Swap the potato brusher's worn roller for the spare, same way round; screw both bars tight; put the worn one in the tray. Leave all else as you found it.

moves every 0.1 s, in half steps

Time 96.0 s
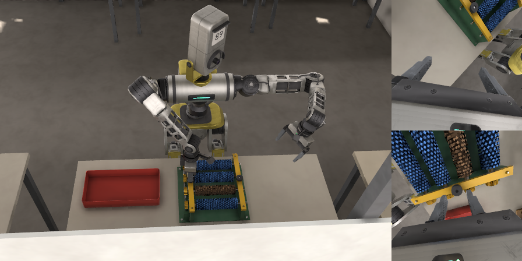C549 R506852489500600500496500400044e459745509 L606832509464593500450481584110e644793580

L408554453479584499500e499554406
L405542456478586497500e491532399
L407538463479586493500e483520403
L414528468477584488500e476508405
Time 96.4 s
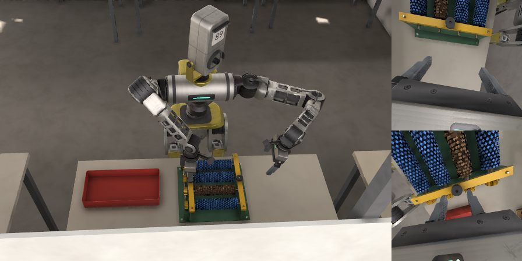C549 R506852489500600500496500400044e459745509 L589840501469595506503495600110e642802559

L421524472479580486500e472494410
L429518477480576485500e470482417
L441512481483570483500e468478427
L451510487485562482500e471474439
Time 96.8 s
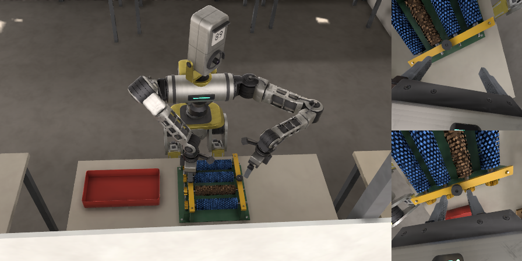C549 R506852489500600500496500400044e459745509 L572844495486599506562504578110e635799540

L462508489487552483500e472474448
L472506490490544486500e475476462
L479504493493536489500e477480469
L487504495495526490500e483486477
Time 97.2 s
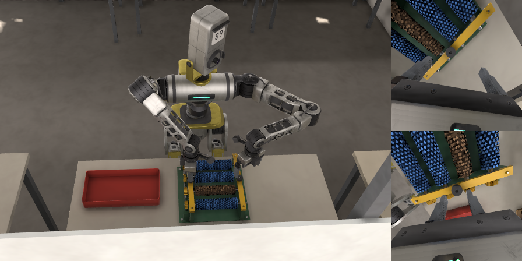C549 R506852489500600500496500400044e459745509 L566846493498600501583501555110e629794531

L492502497496514492500e488490485
L496500501499506497500
hold
hold
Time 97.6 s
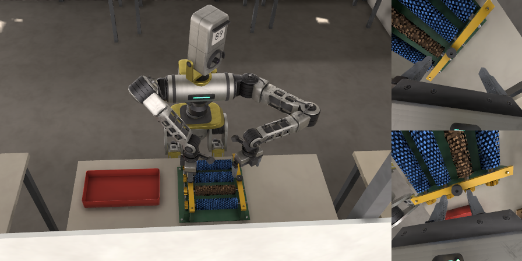C549 R506852489500600500496500400044e459745509 L565846493500600500586500551110e628792529

L500502500500512500460
R500500500500498500500 L496506499500530500460
R500500500500494500500 L492510499500556500460
R500500500500492500500 L490514499500578500473
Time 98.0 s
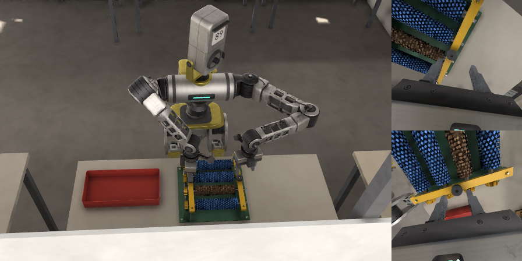C549 R506852489500600500499500400044e459745509 L564847493500600500597500523047e627793528

R500500500500490500500 L487516500500592500500e493504491
R500500500500488500500 L485516499499598502500e491500490
R500500500500488500500 L488514498499596502500
R500500500500490500500 L490514499500588500500
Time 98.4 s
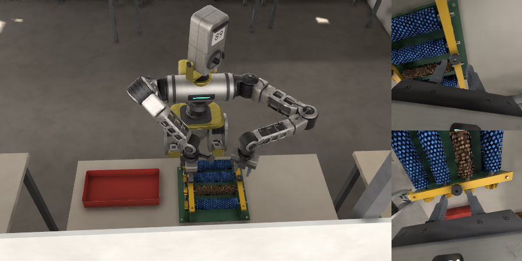C549 R505852489500600500507500400044e458746508 L562851493500600500589500455045e626794527

R500500500500492500500 L492512499500566500500
L494506500500542500500
L497502501500522500500
hold
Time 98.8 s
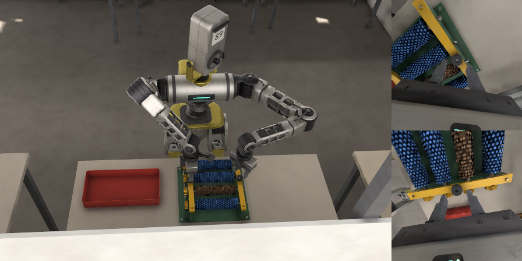C549 R505852489500600500510500401044e457746508 L560852493500600500573500432045e625795525

L500502500
hold
R500502500500498500500
R500510500500492500500 L500508500500498500500
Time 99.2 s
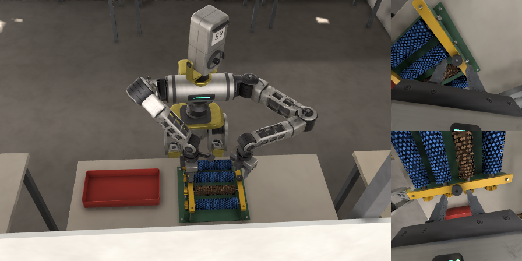C549 R505852489500600500511500401044e457746508 L560852493500600500573500432045e625796525

R502522501500484500500 L502520501
R502534501500476500500 L502536501500496500500
R499540502500474500500 L502546501
R499538502500484500500 L502540501500498500500
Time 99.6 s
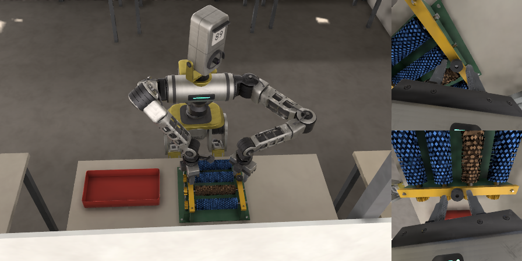C549 R506859490500600500527500404044e459750505 L561860493500600500575500434045e625799526

R500530500500494500500 L500526500
R500516500 L500514500
hold
hold
hold
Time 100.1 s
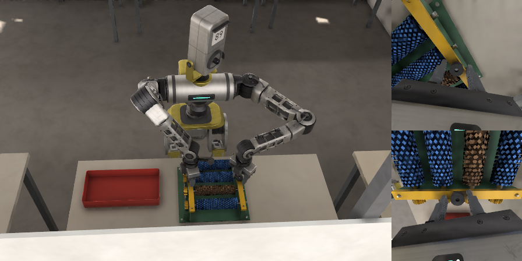C549 R506862490500600500528500404044e461752503 L561863493500600500575500434045e625801526

R500500500500500500460 L500498500500500500460
R500500500500500500460 L500500500500500500460
R500500500500500500461 L500500500500500500460
L502500501500500500490
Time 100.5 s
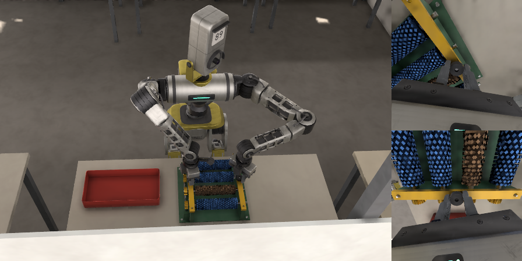C549 R506862489500600500528500404028e461752503 L561862493500600500575500434029e625801526

R499500502500474500500 L502500501500474500490
R499500504500430500500e460530480 L502500501500430500490e502498501
R499500504500398500500e428562464 L503500499500398500500
R499500504500388500500e429570467 L503500499500388500500
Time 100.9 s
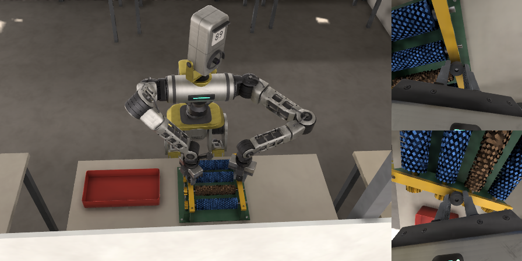C549 R506862489500600500566500425028e454758499 L561862493500600500596500471029e625800526

R499500504500388500500 L503500499500386500500
R499500504500386500500 L503498499500386500500
R499498504500386500500 L503498499500384500500
R499498504500386500500 L504498499500384500500e501502503
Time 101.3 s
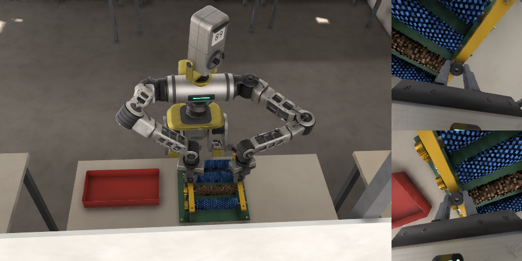C549 R506862489500600500600500498028e447766496 L560862493500600500586500552029e625802526

R499498504500386500500 L504498499500386500500
R499498504500386500500 L504498499501386498500
R497498503500386500500 L504498499501384498500
R497498503499384502500e491512497 L504498499501384498500e502500501
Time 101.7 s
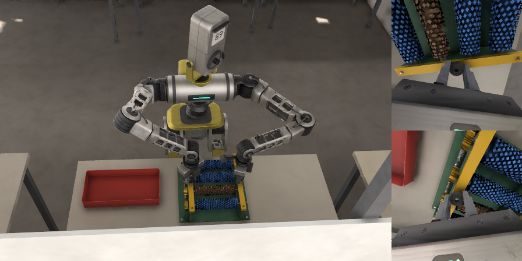C549 R506862489500600500569500572028e444771495 L560862493500600500519500598029e625804526

R497498503499384502500 L506498502501386498500
R497498503501386503500 L506498502500386500500
R499498502501386503500e494510498 L506498502500386500500
R501498503500386500500 L506498502501386498500
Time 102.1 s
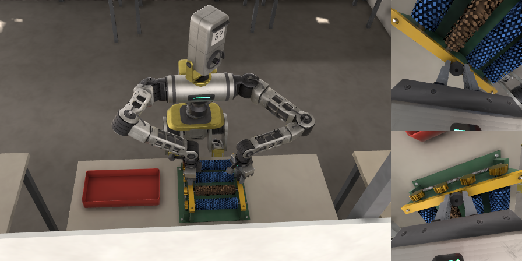C549 R505862489500600500492500600027e442773494 L560862493500600499440500580029e625805526

R501496503500386500500 L505496504503386499500e500502500
R501496503500388500500 L505496504502386501500
R501496504500388500500e496510499 L503496503502384501500
R501496504500386500500 L503496503502384501500
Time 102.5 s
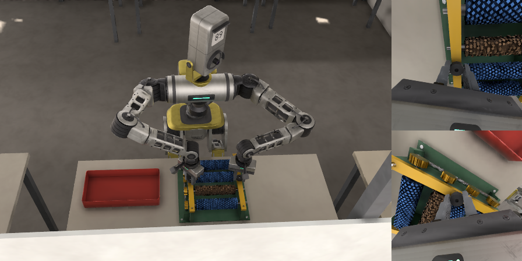C549 R506862489500600500421500561027e441776494 L561862493500600500400500509029e625806526

R501496504500386500500 L503496503500386500500
R501496504500386500500e496504501 L503496503500386500500e501500503
R499496504500386500500 L503496503500386500500
R498496506500388500500 L503496503500386500500
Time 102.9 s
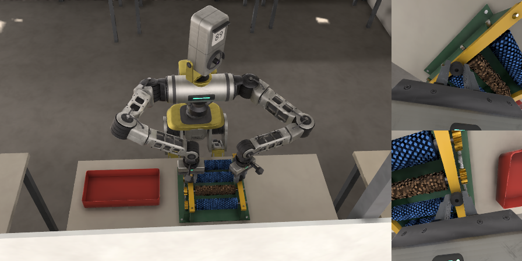C549 R506862489500600500402500481027e440778494 L561862493500600500426500432029e625807526

R498496506500388500500 L501496503500386500500
R498496506500386500500e496502501 L501496503500386500500
R496496505500412500500 L501496503500410500500
R496496505500456500500 L501496503500456500500
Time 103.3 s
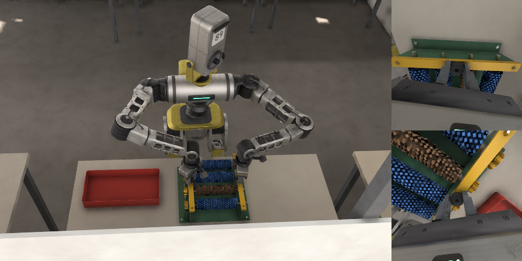C549 R506862489500600500442500419027e439779493 L561862493500600500494500400029e624809527

L501496503500488500500
hold
hold
R496496505500500500512 L501496503500500500510
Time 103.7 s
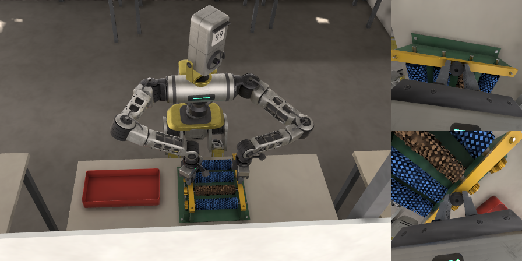C549 R506862489500600500447500415027e439779493 L561862493500600500500500400029e624809527

hold
L500496500
R499498497500502500500
R501500498502526501500 L500500500500526500500
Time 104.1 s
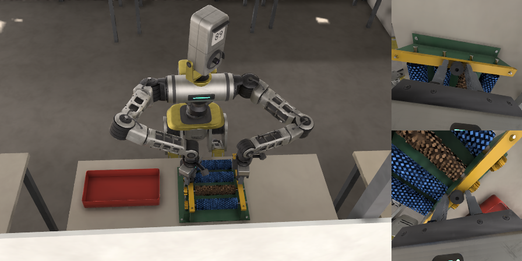C549 R505862490500600500447500415039e439779494 L561862493500600500500500400039e625809527

R500500500500570500500 L500500500500570500500e499490497
R500500500500602500500 L500500500500600500500
R500500500500612500500 L500500500500610500500
R500500500500612500500e504490501 L500500500500612500500
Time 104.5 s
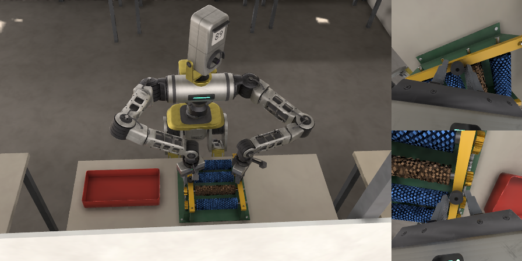C549 R505862490500600500406500465039e439778494 L561862493500600500440500420039e625807527

R500500500500612500500 L500500500500614500500
R500500500500614500500e506488502 L500500500500614500500e501488498
R500502500500614500500 L500502500502614501500
R500500500500612500500 L500500500500612500500
